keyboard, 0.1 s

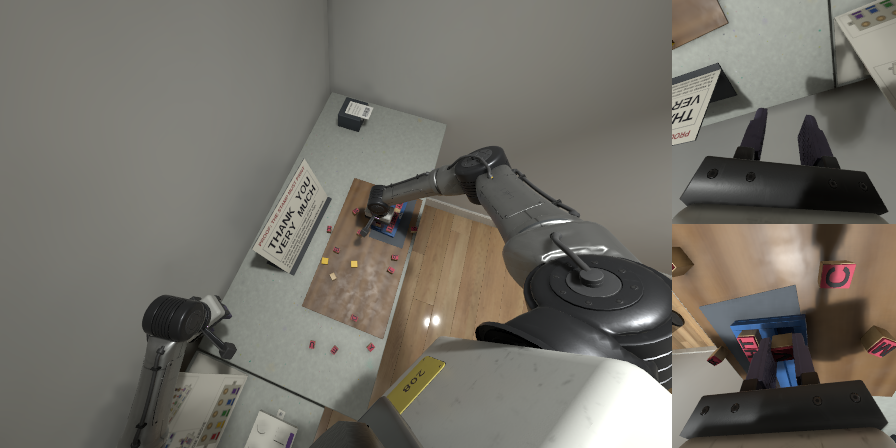R 170 908 365, 15 99 -6, -90 17 41, 23. L -299 668 7, 0 100 0, -77 0 -64, 40. Base. Head -40 69. Camera 966, 0 93 36, 100 0 0

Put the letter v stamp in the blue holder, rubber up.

R> f2 x23
